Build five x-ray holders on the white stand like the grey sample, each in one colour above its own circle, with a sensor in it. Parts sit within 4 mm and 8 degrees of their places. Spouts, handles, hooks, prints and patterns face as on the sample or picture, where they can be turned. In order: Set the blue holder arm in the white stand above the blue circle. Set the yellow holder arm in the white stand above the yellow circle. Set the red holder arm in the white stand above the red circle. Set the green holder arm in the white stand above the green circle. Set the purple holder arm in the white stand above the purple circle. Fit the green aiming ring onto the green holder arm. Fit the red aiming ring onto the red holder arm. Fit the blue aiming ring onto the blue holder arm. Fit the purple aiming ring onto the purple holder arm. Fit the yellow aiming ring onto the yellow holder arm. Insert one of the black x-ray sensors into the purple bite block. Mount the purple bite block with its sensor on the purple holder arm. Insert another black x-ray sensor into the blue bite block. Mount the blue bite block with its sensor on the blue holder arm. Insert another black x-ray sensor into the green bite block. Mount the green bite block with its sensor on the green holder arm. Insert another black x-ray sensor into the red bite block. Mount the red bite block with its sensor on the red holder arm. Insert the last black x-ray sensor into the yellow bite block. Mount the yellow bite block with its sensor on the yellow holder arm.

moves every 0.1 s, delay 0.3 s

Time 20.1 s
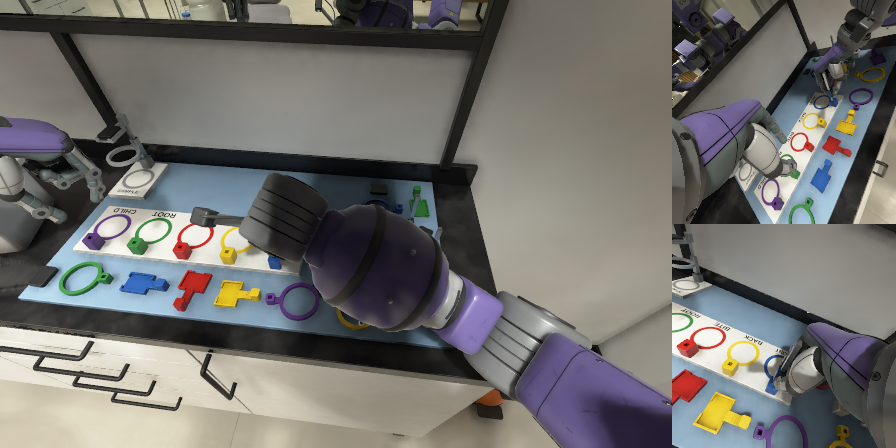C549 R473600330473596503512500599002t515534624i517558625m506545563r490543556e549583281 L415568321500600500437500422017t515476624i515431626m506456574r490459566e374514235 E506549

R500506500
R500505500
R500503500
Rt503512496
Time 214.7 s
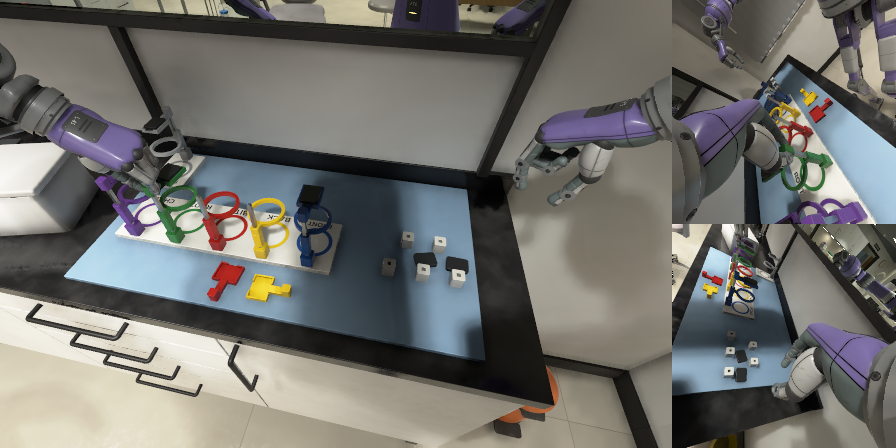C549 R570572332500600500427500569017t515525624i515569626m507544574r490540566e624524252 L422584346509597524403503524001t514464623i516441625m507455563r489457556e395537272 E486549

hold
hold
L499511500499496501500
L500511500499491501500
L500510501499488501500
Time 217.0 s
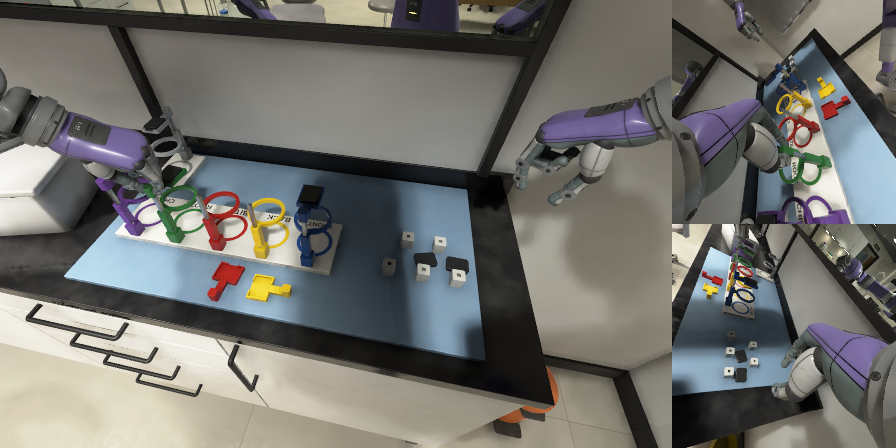C549 R570571332500600500427500569017t515525624i515569626m507544574r490540566e624524252 L422584345501597524400503494002t510466624i516442624m507455563r489457556e388536264 E486549

L500495499t501507500i500494500m500500502r500501501
L500487498t502504500i499495500r500501504
L501479501501505501500t503508500i499491500m500501505r501502506
L503477506503512502500t503511501i499487501m500500506r501502506
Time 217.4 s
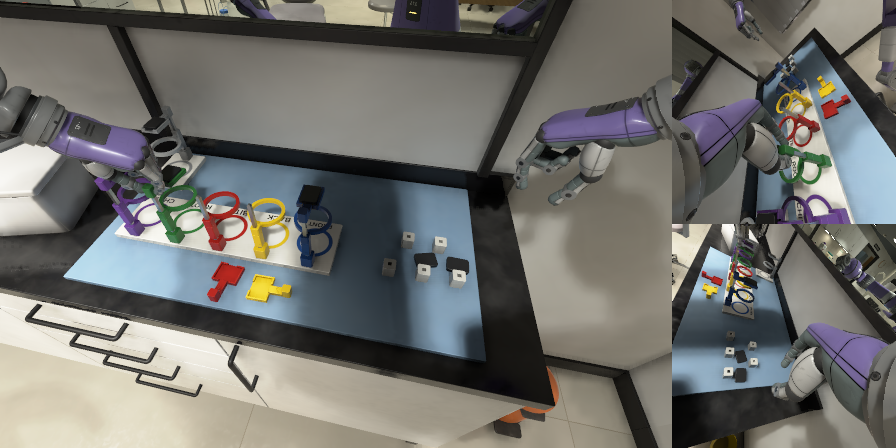C549 R570571332500600500427500569017t515525624i515569626m507544574r490540566e624524251 L422584345501597524400502494006t510468624i516439625m507455563r489457556e388536263 E486549

L506487517504519502500t503512501i500488501m500500506r500501505
L507502525504523502500m500500505
L507512523504518502500t501504500m500501504r500500502
L504513515503511502500
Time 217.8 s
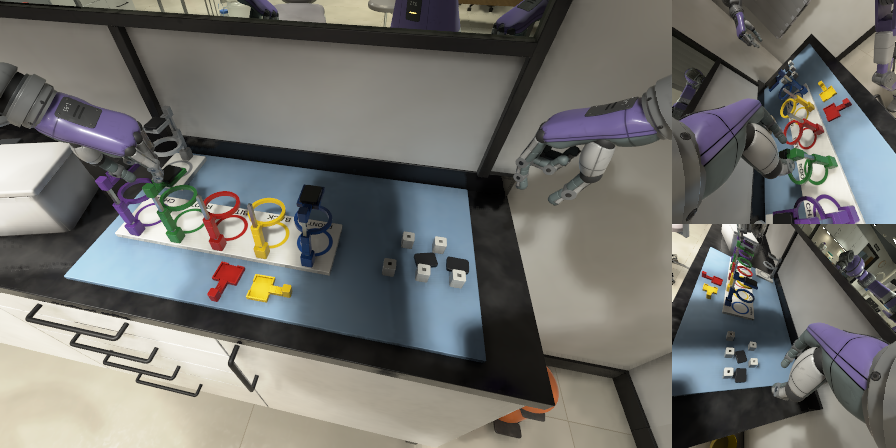C549 R570571332500600501427500569017t515525624i515569626m507544574r490540566e624524251 L422576347502596527400501505023t513479624i515426625m507456569r490460563e392533269 E486549

L501509506r500500501
Lr500500501
hold
hold
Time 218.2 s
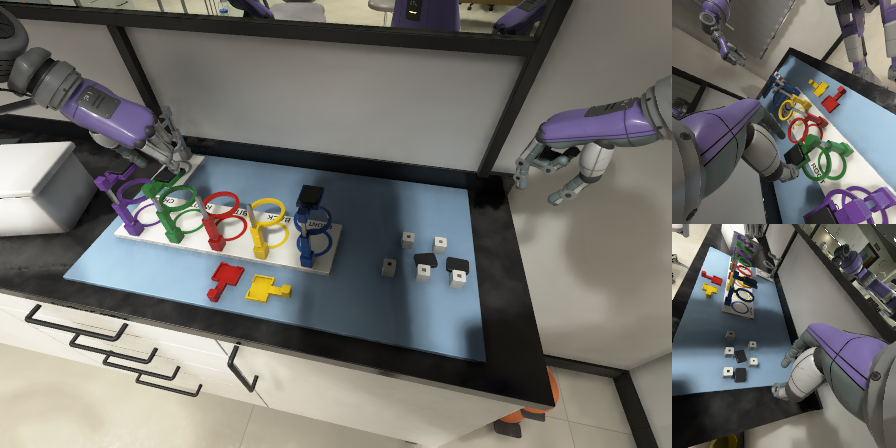C549 R570571332500600500427500569017t515525624i515569626m507544574r490540566e624524251 L425579355506595531404498527031t515485625i515421626m507457574r490460565e402534278 E486549

hold
hold
L499507502500500499500
L499514504500501498500t500497500i499503500
L500516505t500495500i499505500
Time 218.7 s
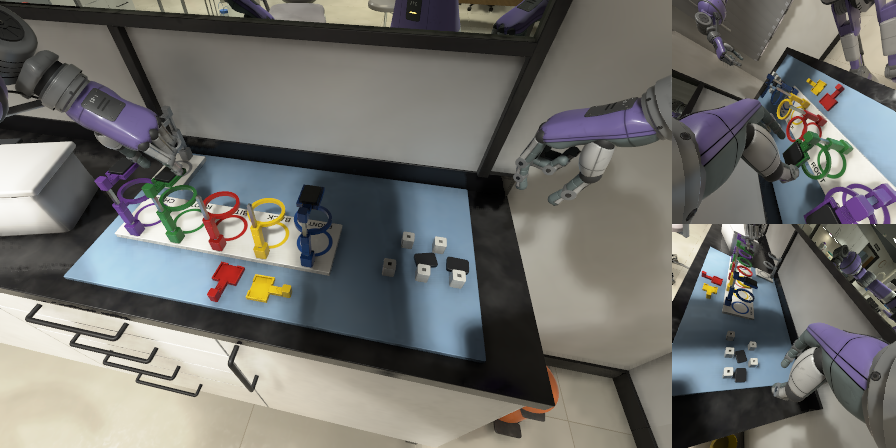C549 R570571332500600500427500569017t515525624i515569626m507544574r490540566e624524251 L425580355506595531404497527031t515485625i515421626m507457574r490460566e402534278 E486549

L501512505t500495500i500505500
L500507503t500495500i500506500
Lt500495500i500506500
Lt500495500i500506500
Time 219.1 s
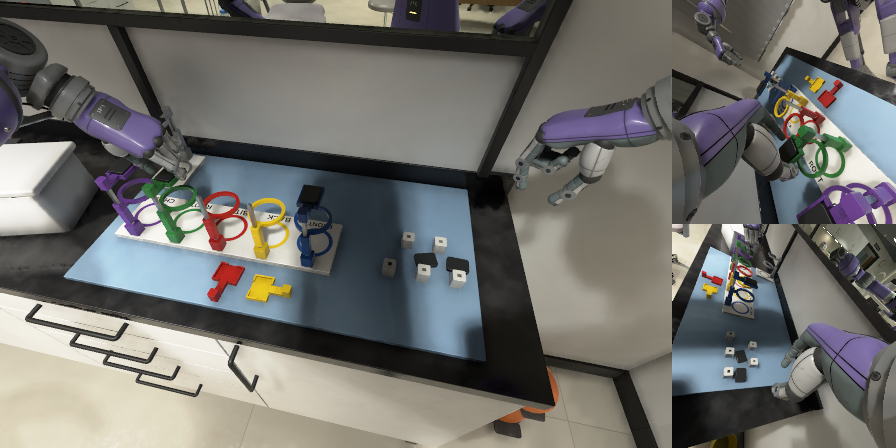C549 R570571332500600500427500569017t515525624i515569626m507544574r490540566e624524251 L425585357508595531404499528025t515481625i515426626m507457574r490460566e405536281 E486549

Lt500499500i500502500
Lt501495499i501507499r500500499
R500500500 Lt501490497i502512497m500500497r500500497
Lt501487497i502514496
Lm500500497r500500497
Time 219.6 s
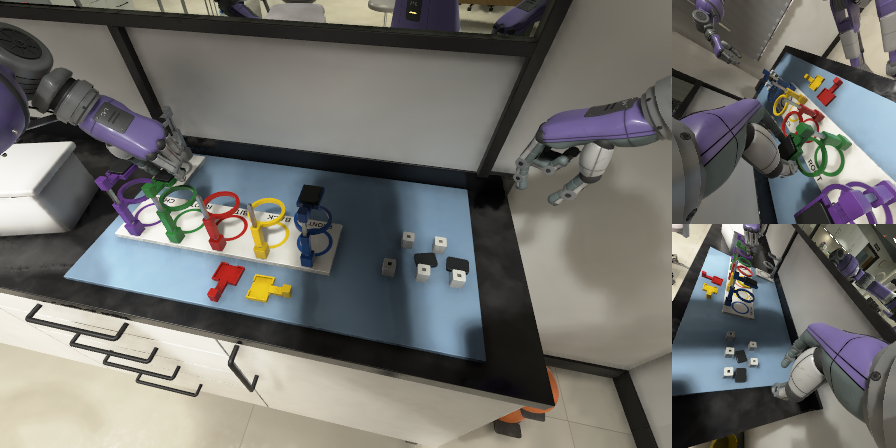C549 R570571332500600500427500569017t515525624i515569626m507544574r490540566e624524251 L425586357508595531404499528020t515478625i515429626m507457574r490460566e406537281 E486549

Lt501485497i502513497m500500497r500500497
L500500500500498500500m500500497
L500499500500497500500m500500497r500500497
L499499500500496500500
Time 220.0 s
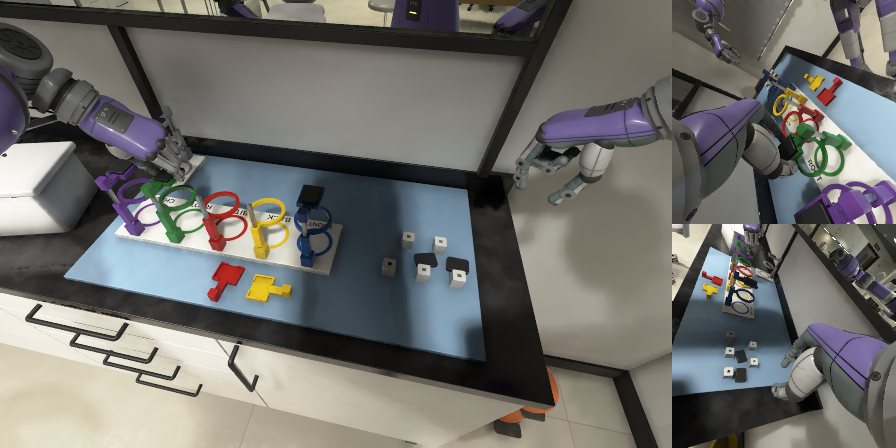C549 R570571332500600500427500569017t515525624i515569626m507544574r490540566e624524251 L425586357508595531404499528019t515478624i515431625m507457571r490460563e406537281 E486549

L499498500500496500500t501486497i501514497m500500497r500499497
L499498501500496500500e495496496
L499499501500497500500m500500497r500499498
L500499501500498500500
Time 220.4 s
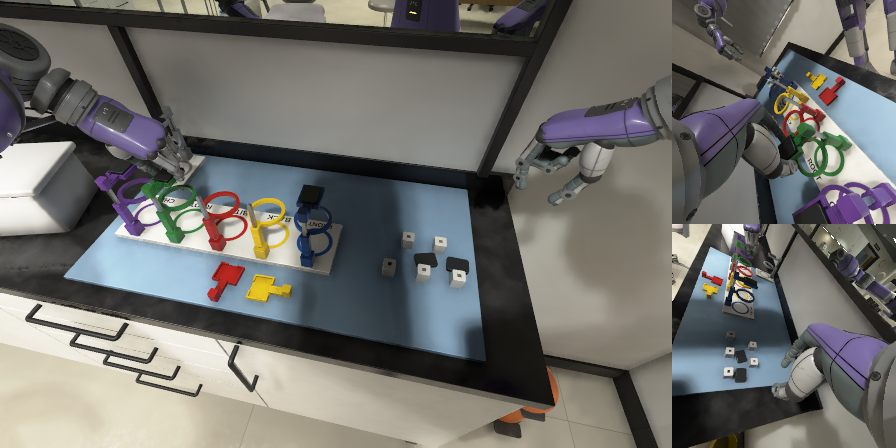C549 R570571332500600500427500569017t515525624i515569626m507544574r490540566e624524251 L424585357506595531403499523019t515477624i516431626m507456567r490459559e404537280 E486549

Lm500499498r500499499
hold
hold
L500500500500499500500
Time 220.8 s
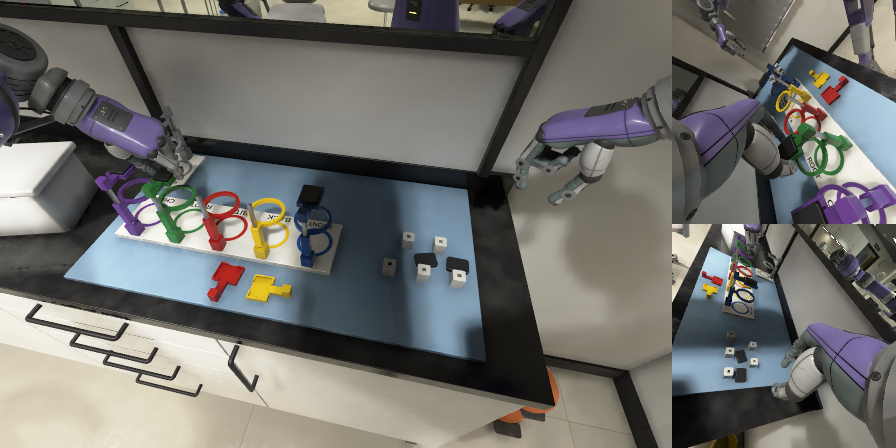C549 R570571332500600500427500569017t515525624i515569626m507544574r490540566e624524251 L424585357505595531402499520019t515478624i515431626m507456564r490458557e403536279 E486549

L500500500500498500500
L500500500500498500500
L500500500500498500500
hold
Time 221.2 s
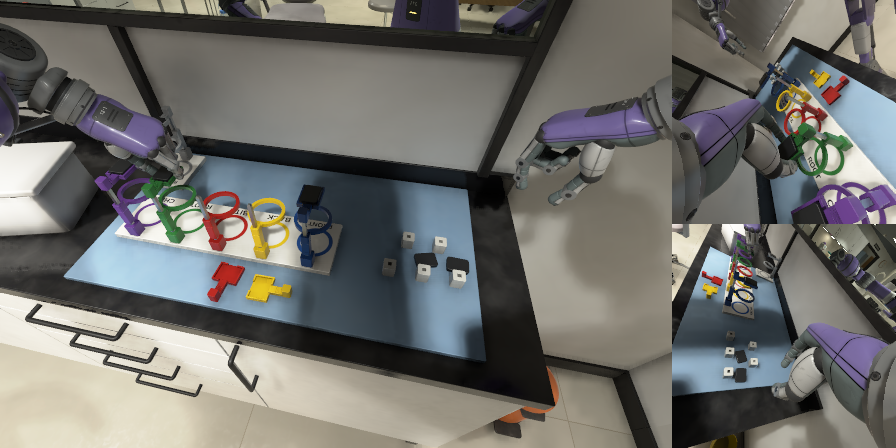C549 R570571332500600500427500569017t515525624i515569626m507544574r490540566e624524251 L424585357505595531402499519019t515478624i515431626m507455563r490458557e403536279 E486549

hold
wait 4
L501500501
hold
hold
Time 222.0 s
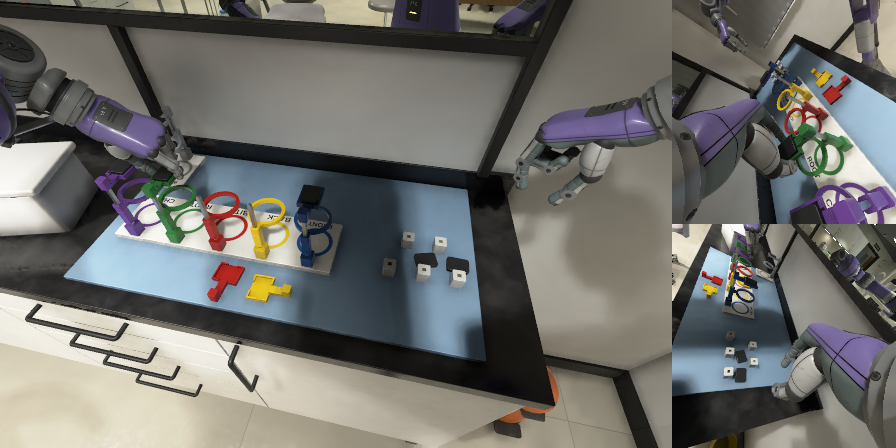C549 R570571332500600500427500569017t515525624i515569626m507544574r490540566e624524251 L424585357504595531401499517019t515478624i515431626m507455563r490458557e402536278 E486549

hold
R495507500500496500500t501495500i500504499 Lt501493499i501507499
R488515501500490500500t501490500i500510499 Lt499500500i500501500
R476528502499481500500t500491500i500509500 Lt500501500i500499500
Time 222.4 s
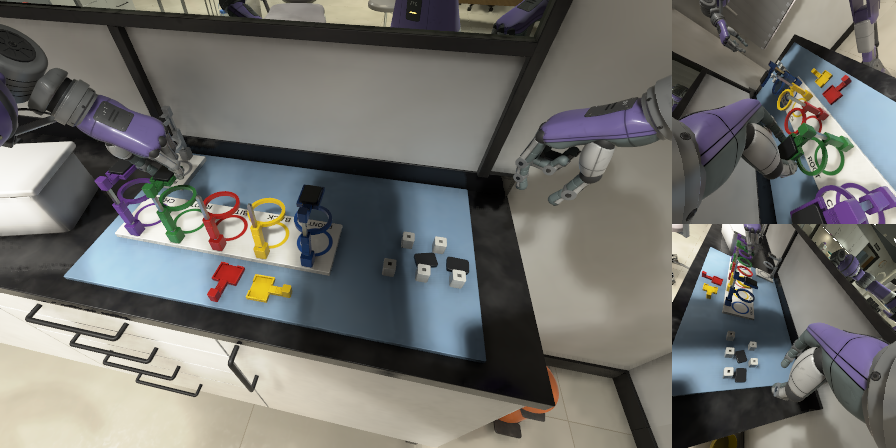C549 R570571332500600500427500569017t515525624i515569626m507544574r490540566e624524251 L424585358504595531401499517019t515478624i515431626m507455563r490458557e402536278 E486549

R467538503500472500500 L500498500t500501500i500499500
R461546503500467500500t500498500 L499493498t500502500i500498500
R460548503500466500500 L498485494500498500500t500497500i500504499m499501511r500502509
R459550502500467500500 L493475481499493500500t500492499i500509498m499501510r500502508
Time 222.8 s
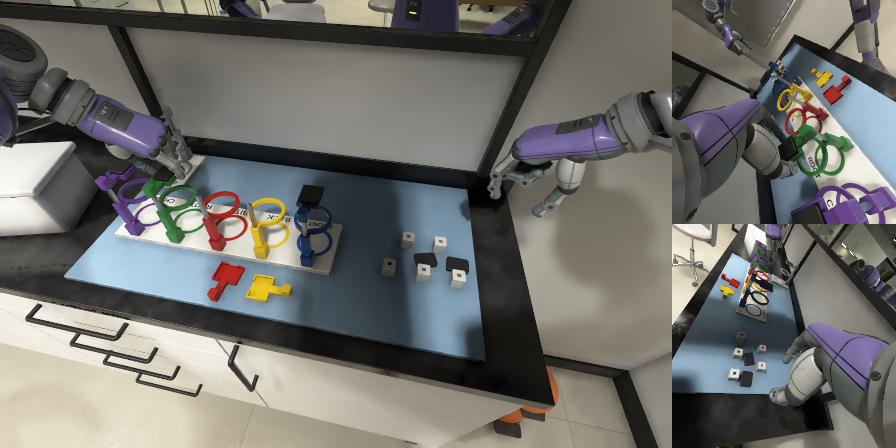C549 R561582332500600500412500548031t515516624i515578626m507544574r490540566e622527261 L424585358504595531401499517022t515480625i515429626m507455563r490458557e402536278 E486549

R463547501500470500500 L486470467497486500500t501487498i501513497m500500505r500501504
R474537500500479500500 L479475454494477499500t500499500i499498500m500500502r500500503
R485526500501487500500 L475483445493470499500i499494501m500500502e457488434
R494513500 L473491442492466498500e463489428
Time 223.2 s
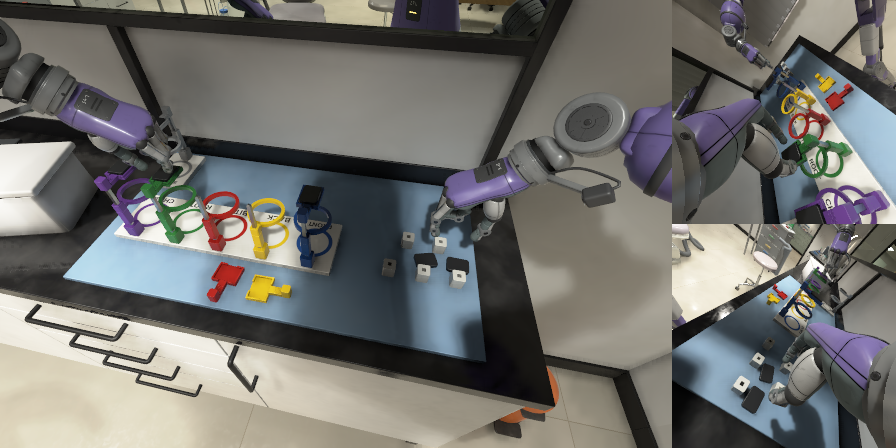C549 R545602333500600499400500504031t515515624i515579626m507544574r490540566e614536280 L421576350501595530400499507011t515473624i516437624m506457572r490460564e392533269 E486549

L473495443492466497500e473492429
R501500500500500500500 L473498445492466495500m500500501e481495431
L472499445493466495500
L472502445493466494500
